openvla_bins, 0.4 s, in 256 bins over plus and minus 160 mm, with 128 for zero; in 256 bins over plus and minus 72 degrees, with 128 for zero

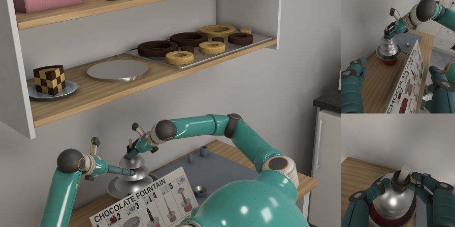R -149 147 1814, -56 38 73, 51 -53 67, 39, tips 0 -25 146, 12 36 147, -12 25 148. L -191 175 1498, 32 19 93, 93 12 -35, 126, tips 0 75 145, 12 -74 147, -12 -74 147. Base. Camera 2002, -4 -92 -40

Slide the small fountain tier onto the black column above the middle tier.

163 129 114 126 125 127 94 128 124 128 128 132 128 128 133 128 128 128 128 128 128 128 255 128 128 128 128 128 128 128 128 128 128 128 128
